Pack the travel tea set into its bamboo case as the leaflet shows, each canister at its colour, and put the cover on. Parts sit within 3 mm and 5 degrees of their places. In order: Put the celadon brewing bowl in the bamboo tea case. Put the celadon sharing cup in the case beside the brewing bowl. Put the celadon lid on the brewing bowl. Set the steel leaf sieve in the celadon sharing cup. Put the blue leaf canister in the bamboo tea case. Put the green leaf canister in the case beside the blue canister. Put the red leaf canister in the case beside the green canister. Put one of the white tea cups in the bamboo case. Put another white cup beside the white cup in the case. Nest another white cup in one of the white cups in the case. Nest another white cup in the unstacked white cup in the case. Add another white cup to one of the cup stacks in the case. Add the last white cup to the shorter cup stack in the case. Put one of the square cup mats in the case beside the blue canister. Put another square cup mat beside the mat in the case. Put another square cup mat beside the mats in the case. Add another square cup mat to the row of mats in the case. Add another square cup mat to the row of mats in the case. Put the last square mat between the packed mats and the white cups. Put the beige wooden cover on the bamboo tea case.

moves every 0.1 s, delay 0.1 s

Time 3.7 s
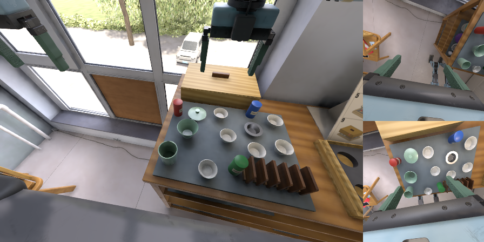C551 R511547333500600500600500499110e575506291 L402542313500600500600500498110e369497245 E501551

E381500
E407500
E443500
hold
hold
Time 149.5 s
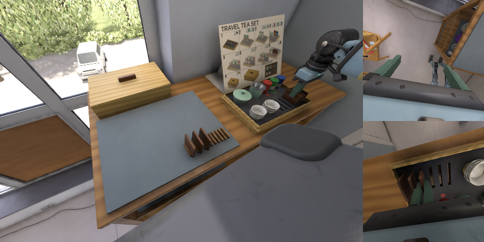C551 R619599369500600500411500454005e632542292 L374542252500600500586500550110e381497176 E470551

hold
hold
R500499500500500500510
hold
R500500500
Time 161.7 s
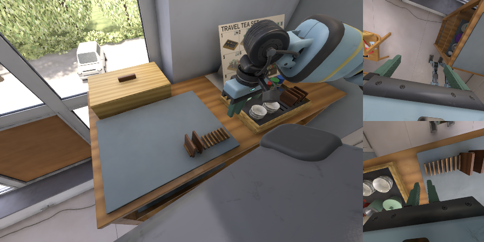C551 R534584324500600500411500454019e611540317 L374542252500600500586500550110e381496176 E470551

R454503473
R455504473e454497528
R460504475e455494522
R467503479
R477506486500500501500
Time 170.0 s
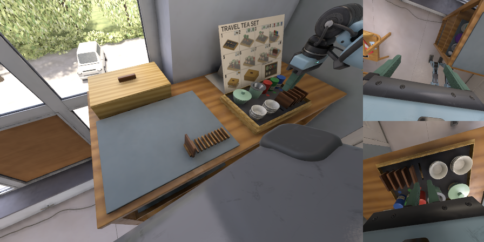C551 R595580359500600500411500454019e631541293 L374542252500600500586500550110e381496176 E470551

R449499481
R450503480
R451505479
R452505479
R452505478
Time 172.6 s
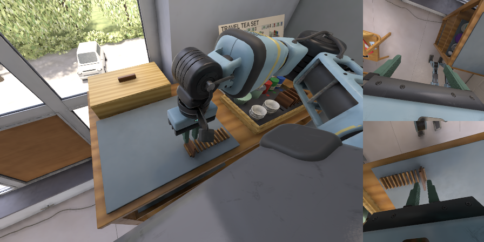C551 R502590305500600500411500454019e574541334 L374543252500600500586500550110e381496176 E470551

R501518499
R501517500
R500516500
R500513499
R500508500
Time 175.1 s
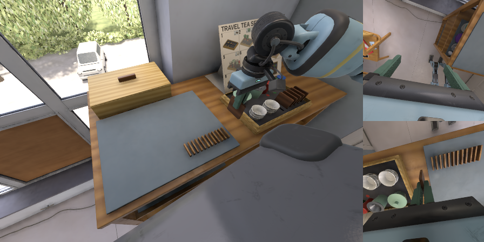C551 R549581337499600499412499453005e620541308 L374542252500600500586500550110e381496176 E470551

R549495525
R550495524
R551495523
R551497522
R552499521500500499500
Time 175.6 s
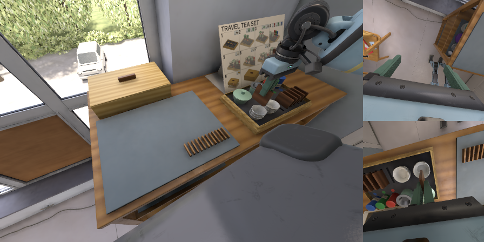C551 R576579350499600499411499454005e629541296 L374542252500600500586500550110e381496176 E470551

R552503519
R551508517e508503487
R543517513e507504489
R534524510e505503491
R520524506
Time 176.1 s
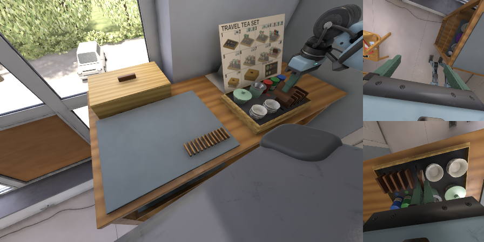C551 R601586359499600499411499454005e633542290 L374542252500600500586500550110e381496176 E470551

R508519502
R502510500
R500504500
hold
hold
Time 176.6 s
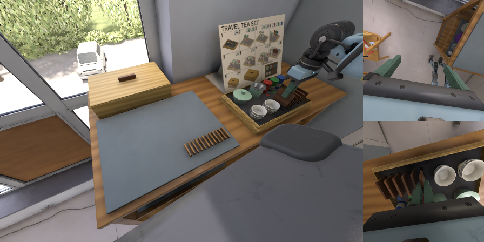C551 R603591360500600500411500454005e633542289 L374542252500600500586500550110e381496176 E470551

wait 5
R500502500
R501505500
R501508500
R500509500
R500510500
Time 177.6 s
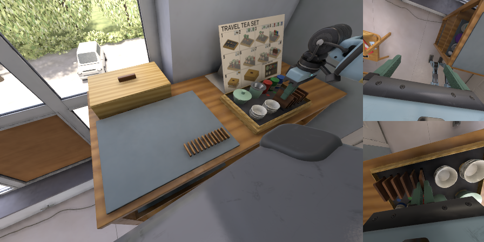C551 R603594360500600500411500454005e634542288 L374542252500600500586500550110e381496176 E470551

R500510500
R500510500
R500509499
R500506500
hold
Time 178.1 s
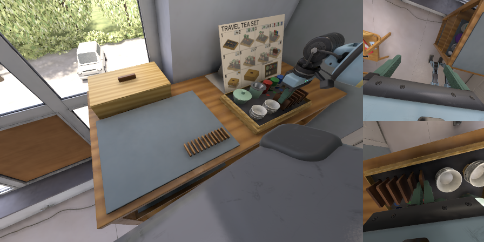C551 R603599360500600500411500454005e634542288 L374542252500600500586500550110e381496176 E470551

R500500500
hold
R500500500500500500510
hold
hold
hold
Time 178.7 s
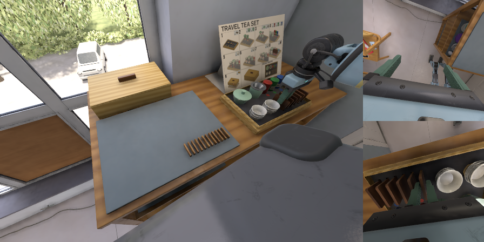C551 R603599360500600500411500454015e634542288 L374542252500600500586500550110e381496176 E470551

R500498500
R499487501
R497477503500499500500
R496477504500493500500
R496483504500486500500
R497487504500482500500
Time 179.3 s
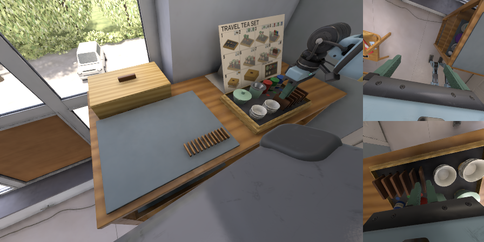C551 R602591361500600500415500448015e633542290 L374542252500600500586500550110e381496176 E470551

R497490504499481500500
R496491504499481500500
R496493503500481500500
R496493504500481500500
R497494504500481500500
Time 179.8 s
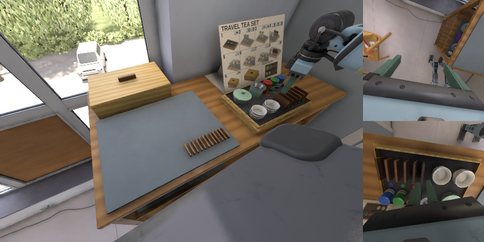C551 R600585363500600500439500421015e631542293 L374542252500600500586500550110e381496176 E470551

R497495503500481500500
R497495503500481500523
R496494504500481500500
R496495504499482500500
R496495504499482500500
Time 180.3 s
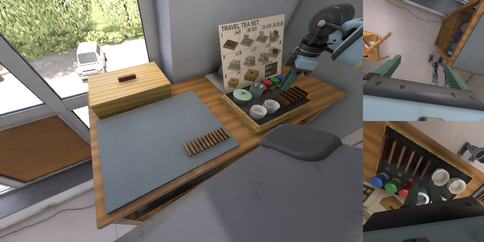C551 R598582365500600500471500404038e630541296 L374542252500600500586500550110e381496176 E470551

R497496504500481500500
R497496504500481500500
R496495503500481501500
R496495503500481501500
R497495504500481500500
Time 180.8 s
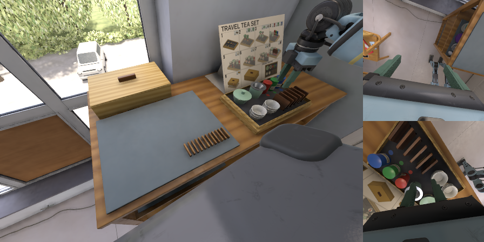C551 R596580367499600500506500400038e628541298 L374542252500600500586500550110e381496176 E470551

R497496504500482500500
R496496504500482500500
R496496503500483500500
R497496503500485500500
R497496503500489500500
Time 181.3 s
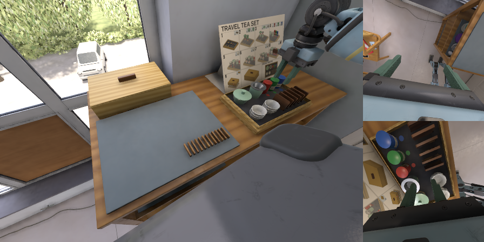C551 R594577368500600500539500408038e626541301 L374542252500600500586500550110e381496176 E470551

R497496503500494500500
R498497502
R499498501
hold
hold
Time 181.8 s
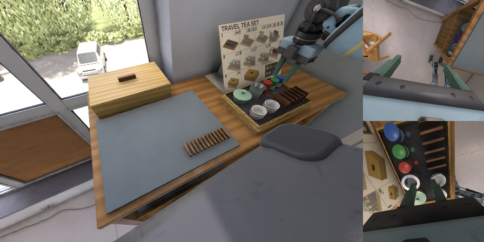C551 R593576369500600500546500411038e625541302 L374542252500600500586500550110e381496176 E470551

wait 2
R502500499 B500500501
R505500498 B500500503
R507500498500501500500 B500501505
R509500497500502500500 B500502507
R511500496 B500502509
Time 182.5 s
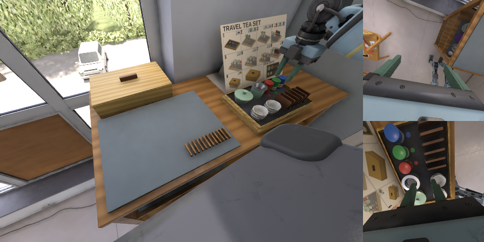C551 R596576369500600500544500410038e627541300 L374542252500600500586500550110e381496176 E470551

R513500495500502500500 B501502510
R516500494500503500500 B501503511
R518500493499503500500 B500504513
R519499492500503500500 B500504514
R520499491500503500500 B500504516
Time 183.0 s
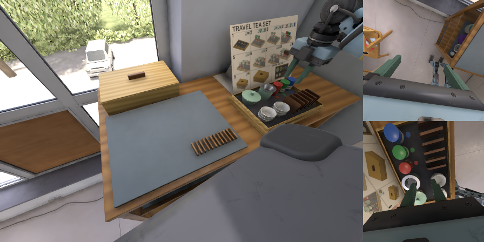C551 R605576365499600500540500408038e630541295 L374542252500600500586500550110e381496176 E470551

R523500490500503500500 B501504517
R524501489500503500500 B501504518
R525500488500504499500 B501504519
R526500487500504499500 B500505521
R527499486500504500500 B500505521
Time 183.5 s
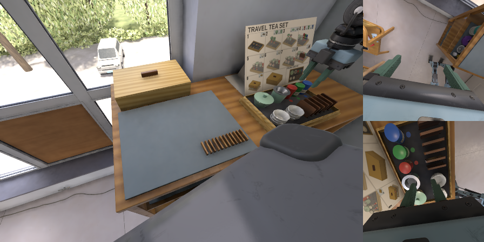C551 R618576359500600500534500406038e635539286 L374542252500600500586500550110e381496176 E470551

R528499485500504500500e507501483 B501505522
R529500484500505500500e507502482 B501506523
R529500484499505500500 B501506523
R529500482500505500500 B500506523
R530500481500505500500 B500506524
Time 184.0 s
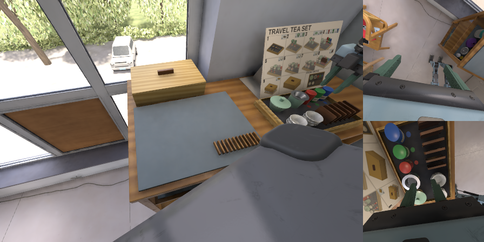C551 R634576351500600500526500403038e638540276 L374543252500600500586500550110e381497176 E470551

R530500481500505500500 B501506525
R529499481500505500500 B501506525
R527499481500504500500e503502482 B501506524
R528499480500504500500e503504484 B501506524
R528500479500505499500 B500506524
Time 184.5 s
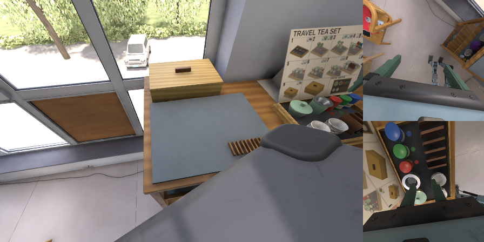C551 R650575340499600500517500401038e641539266 L374542252500600500586500550110e381496176 E470551

R527500479500505499500 B500505524
R526501478499505500500 B501505523
R524500480499504500500 B501506523
R524500480500504500500e501501487 B501506522
R522499480500504500500e500502486 B500505521
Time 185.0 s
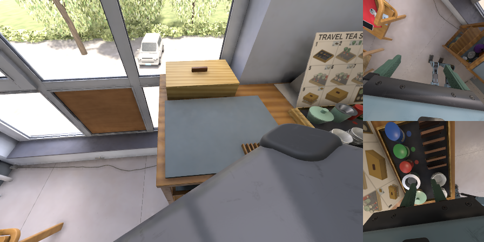C551 R664576329499600500509500400038e642539257 L374543252500600500586500550110e381497176 E470551

R522500480500504500500e500501487 B500505520
R520500481500504500500e500499488 B500505519
R518500482500504500500e500499490 B501504518
R516499484500503499500e500499491 B501504517
R515500485500503499500e500500492 B501504516
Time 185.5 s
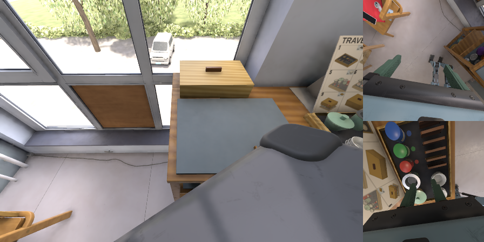C551 R674576319500600500502500400038e642539251 L374542252500600500586500550110e381496176 E470551

R514500485500503500500 B500503514
R513500486500503500500 B500503513
R511500488500502500500 B500503511
R509500490500502500500 B500502510
R507499492 B500502508
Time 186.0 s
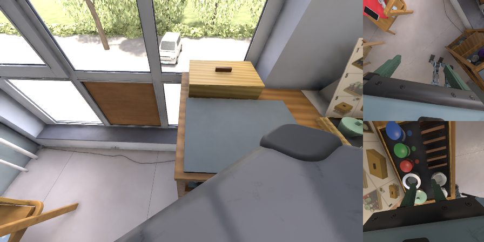C551 R681576312500600500497500400038e642538248 L374542252500600500586500550110e382496176 E470551

R506500494500501500500 B501502506
R505500495 B501501504
R503500497 B500500503
hold
R501500499
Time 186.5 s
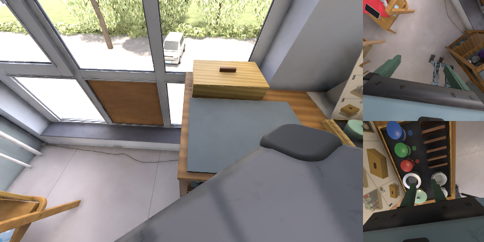C551 R683576310500600500496500400038e641537247 L374542252500600500586500550110e381496176 E470551

R500500499
hold
hold
hold
R489500505e499493496
R476501511e498488493
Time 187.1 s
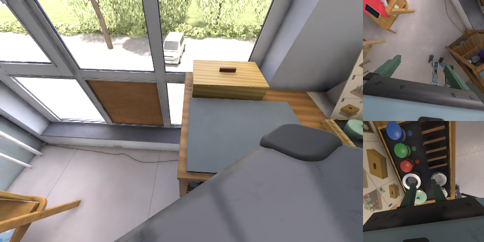C551 R683576310500600500496500400038e641536246 L374542252500600500586500550110e381496176 E470551

R463501517e498484495
R455502522e498488498
R451502524e500496504
R450502526e501501510
R451502527e501501515
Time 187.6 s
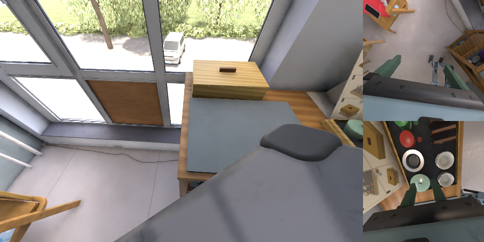C551 R660577321500600500496500400038e641532247 L374542252500600500586500550110e381496176 E470551

R453503527e501502520
R453502528
R453502529
R453503530
R454502531501500500500e497505535
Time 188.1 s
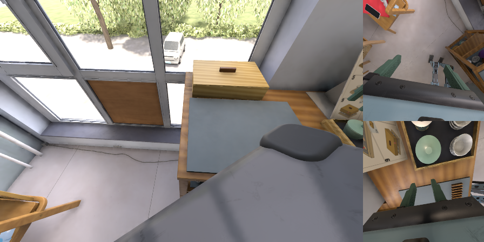C551 R634578335500600500496500400038e641532261 L374542252500600500586500550110e381496176 E470551

R455502531e495508538
R455502532e492507542
R457503533e489508544
R457502534e486510545
R457503534500501500500
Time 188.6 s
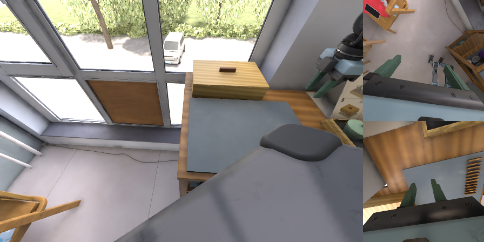C551 R610579353500600500496500400038e636537283 L374542252500600500586500550110e381496176 E470551

R457502535
R459503535
R459503537
R460502538
R460502538e464508541
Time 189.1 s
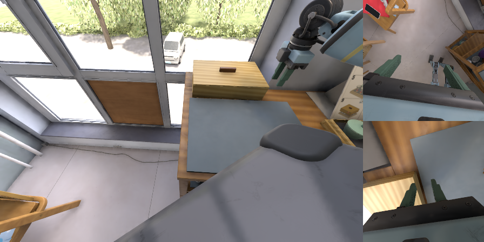C551 R586580372500600499495499400038e620544308 L374542252500600500586500550110e381496176 E470551

R460502539
R461501539501500500500
R462503540
R463503541
R467503538
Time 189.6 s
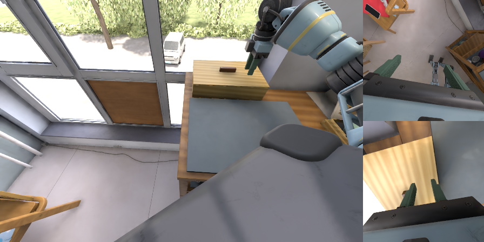C551 R565581393500600499495499400038e595545327 L374542252500600500586500550110e381496176 E470551

R472502534
R480501526
R487500517
R495500509
R499500504
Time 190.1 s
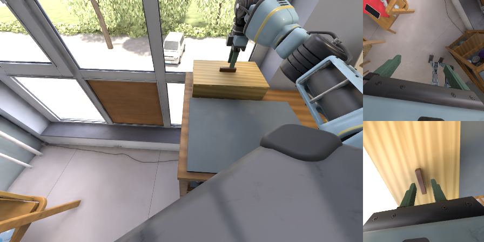C551 R552581406500600499495499400038e575542334 L374542252500600500586500550110e382496176 E470551

hold
hold
hold
R500507501
R499513502
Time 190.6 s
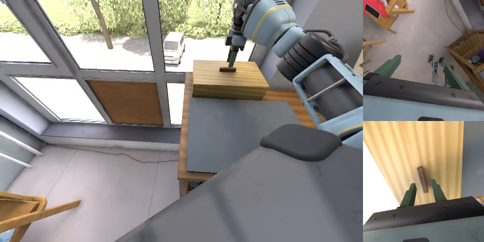C551 R553582407500600500495500400038e575542334 L374542252500600500586500550110e382496176 E470551

R499515502
R500515501
R501514500
R500512500
R500507500
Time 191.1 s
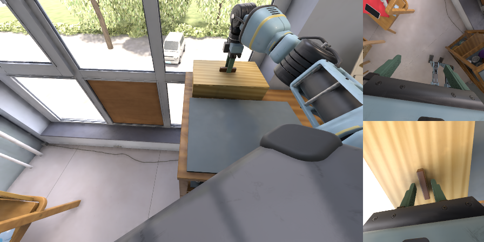C551 R552590407500600500495500400038e575546334 L374542252500600500586500550110e381496176 E470551

hold
hold
R500499500500500500462
hold
hold
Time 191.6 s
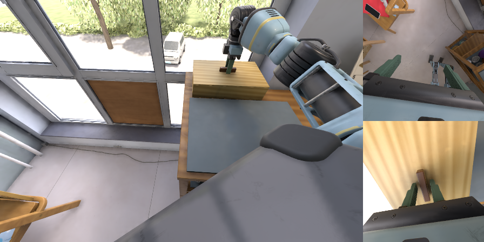C551 R552590407500600500495500400018e575546334 L374542252500600500586500550110e381496176 E470551

hold
R500498500
R500488500
R499475498
R494462490
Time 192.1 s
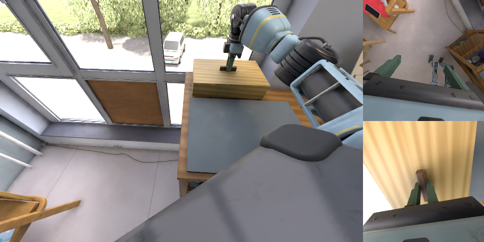C551 R552586407500600500495500400015e575544334 L374542252500600500586500550110e381496176 E470551

R491456480
R489462469
R489474460e535496488
R491483453500500501500e541494484
R495487449e539495483
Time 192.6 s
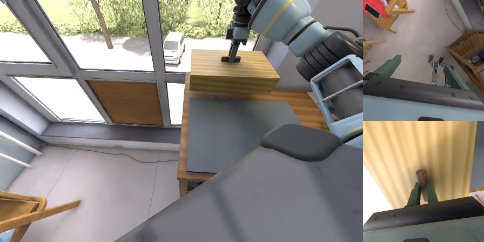C551 R547570390500600501494501400015e590540329 L374542252500600500586500550110e381496176 E470551

R502490446e537498482
R509493446e537500479
R516494448
R522494452
R529494455
